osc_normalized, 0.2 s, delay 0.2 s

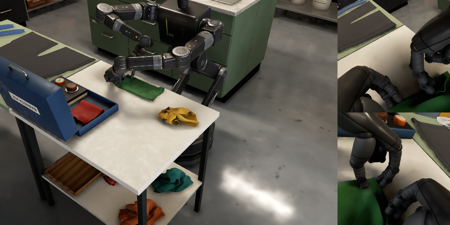R 449 -92 17, 19 13 -97, 65 -76 3, 22, tips 15 26 124, 24 62 126, 6 65 125, -10 40 66, -21 39 59. L 532 -97 17, -26 -3 -97, 6 100 -4, 19, tips 16 -29 124, 24 -63 125, 7 -63 125, -10 -40 66, -21 -39 59. Base. Camera 1666 1048 1044, -65 -45 -61, -59 81 3

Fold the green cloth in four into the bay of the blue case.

[-0.010, 0.019, 0.000, 0.000, 0.000, 0.000, 0.84, 0.001, 0.014, 0.000, 0.001, -0.029, -0.005, 0.000, -0.018, 0.000, 0.000, 0.000, 0.000, 0.000, 0.000, 0.000, 0.000, 0.010, 0.000, 0.000, 0.000, 0.000, 0.88, 0.005, -0.016, 0.000, 0.000, 0.022, 0.000, 0.002, 0.011, 0.000, 0.000, 0.000, 0.000, 0.000, 0.000, 0.000, 0.000, 0.000, 0.000]
